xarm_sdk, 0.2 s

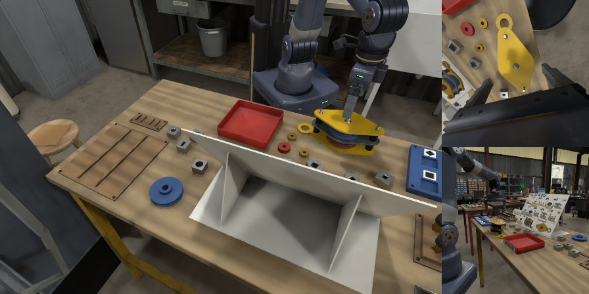R 469 -96 150, 1 -1 -100, -56 83 -1, 110. Camera 916 -630 607, -67 22 -70, 36 93 -6
arm.set_servo_cartesian([468.9, -95.6, 149.9, -179.3, -0.1, -145.7])
arm.set_gripper_position(848)

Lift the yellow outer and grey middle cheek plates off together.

arm.set_servo_cartesian([469.5, -95.1, 136.2, -179.5, 0.0, -144.8])
